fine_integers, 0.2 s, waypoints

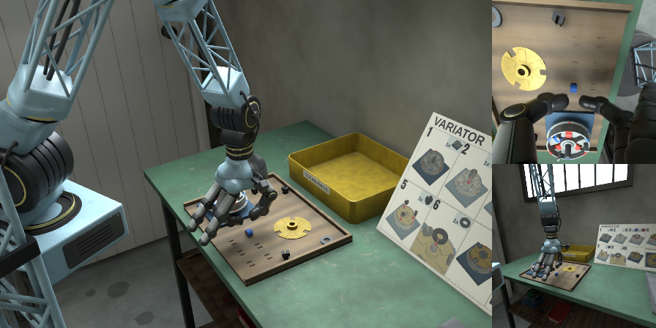R 418 -234 53, -1 0 -100, -92 40 1, 15, tips 0 -21 158, 30 122 159, 0 18 160, -30 124 157. Camera -338 -911 759, 66 58 -48, 62 -78 -9
41759,-23358,5317,17142,-26255,-78,1544,0,-2050,15832,3034,12206,15936,0,1824,16035,-3034,12442,15700

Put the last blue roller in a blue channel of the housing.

41760,-23359,4208,17141,-26255,-78,1520,0,-2071,15834,3034,12558,15595,0,1787,16028,-3034,12452,15689
